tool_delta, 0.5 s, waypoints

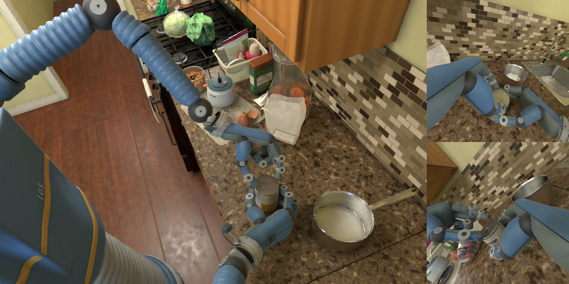R 65 930 546, -5 31 95, 100 0 6, 72, tips 27 25 198, 37 122 200, 7 124 199, -22 122 193. L 62 851 562, 19 77 -62, -96 0 -29, 37, tips 26 -31 198, 27 -119 200, 11 -70 119, -19 -65 107. Camera 1914, -10 75 65, 99 13 0

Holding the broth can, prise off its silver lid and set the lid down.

R500500500500500500485t503538492i500474495m500491498r500497499 L495501508500500500501t500500500i500500500m500500500r500500500
